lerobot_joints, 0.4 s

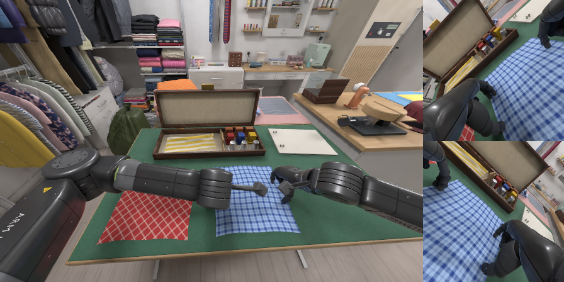R joints 67 74 -62 135 51 -73 57, 430 -260 819, -1 -1 -100, 99 10 -1, 41, tips 15 8 125, 15 86 125, 6 44 74, -10 40 66, -22 39 60. L joints 92 13 -89 117 46 -96 95, 430 -49 820, 0 0 -100, -99 11 0, 59, tips 15 -10 125, 24 -84 126, 7 -84 125, -10 -40 66, -21 -39 60. Torso joints 179. Base. Head -3 30. Camera 169 -7 1270, 77 -4 -64, -5 -100 1
{"right_j1.pos": 67.5, "right_j2.pos": 73.6, "right_j3.pos": -62.3, "right_j4.pos": 135.3, "right_j5.pos": 51.0, "right_j6.pos": -72.6, "right_j7.pos": 56.9, "right_grip.pos": 43, "right_thumb_x.pos": 14.8, "right_thumb_y.pos": 8.2, "right_thumb_z.pos": 124.6, "right_index_x.pos": 15.2, "right_index_y.pos": 85.7, "right_index_z.pos": 125.3, "right_middle_x.pos": 6.3, "right_middle_y.pos": 43.5, "right_middle_z.pos": 74.4, "right_ring_x.pos": -9.9, "right_ring_y.pos": 40.1, "right_ring_z.pos": 66.1, "right_little_x.pos": -21.6, "right_little_y.pos": 38.9, "right_little_z.pos": 59.9, "left_j1.pos": 91.9, "left_j2.pos": 13.0, "left_j3.pos": -89.4, "left_j4.pos": 116.9, "left_j5.pos": 45.9, "left_j6.pos": -96.4, "left_j7.pos": 94.7, "left_grip.pos": 62, "left_thumb_x.pos": 14.9, "left_thumb_y.pos": -9.6, "left_thumb_z.pos": 124.5, "left_index_x.pos": 23.8, "left_index_y.pos": -84.3, "left_index_z.pos": 125.6, "left_middle_x.pos": 6.8, "left_middle_y.pos": -83.7, "left_middle_z.pos": 125.3, "left_ring_x.pos": -10.0, "left_ring_y.pos": -40.1, "left_ring_z.pos": 65.9, "left_little_x.pos": -21.0, "left_little_y.pos": -39.0, "left_little_z.pos": 59.6, "t1.pos": 178.9, "forward.pos": 0.0, "left.pos": 0.0, "turn_left.pos": 0.0, "pan.pos": -2.9, "tilt.pos": 30.0}

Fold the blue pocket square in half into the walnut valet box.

{"right_j1.pos": 66.1, "right_j2.pos": 74.8, "right_j3.pos": -62.6, "right_j4.pos": 135.4, "right_j5.pos": 49.3, "right_j6.pos": -70.0, "right_j7.pos": 57.4, "right_grip.pos": 43, "right_thumb_x.pos": 14.8, "right_thumb_y.pos": 8.2, "right_thumb_z.pos": 124.6, "right_index_x.pos": 15.2, "right_index_y.pos": 85.6, "right_index_z.pos": 125.3, "right_middle_x.pos": 6.3, "right_middle_y.pos": 43.4, "right_middle_z.pos": 74.0, "right_ring_x.pos": -10.0, "right_ring_y.pos": 40.2, "right_ring_z.pos": 65.9, "right_little_x.pos": -21.0, "right_little_y.pos": 39.1, "right_little_z.pos": 59.4, "left_j1.pos": 91.3, "left_j2.pos": 12.7, "left_j3.pos": -90.2, "left_j4.pos": 116.2, "left_j5.pos": 44.6, "left_j6.pos": -95.9, "left_j7.pos": 94.7, "left_grip.pos": 62, "left_thumb_x.pos": 15.0, "left_thumb_y.pos": -10.2, "left_thumb_z.pos": 124.5, "left_index_x.pos": 23.8, "left_index_y.pos": -83.7, "left_index_z.pos": 125.6, "left_middle_x.pos": 6.7, "left_middle_y.pos": -83.9, "left_middle_z.pos": 125.3, "left_ring_x.pos": -10.0, "left_ring_y.pos": -40.0, "left_ring_z.pos": 65.9, "left_little_x.pos": -20.7, "left_little_y.pos": -39.0, "left_little_z.pos": 59.6, "t1.pos": 178.9, "forward.pos": 0.0, "left.pos": 0.1, "turn_left.pos": 0.0, "pan.pos": -2.9, "tilt.pos": 30.0}
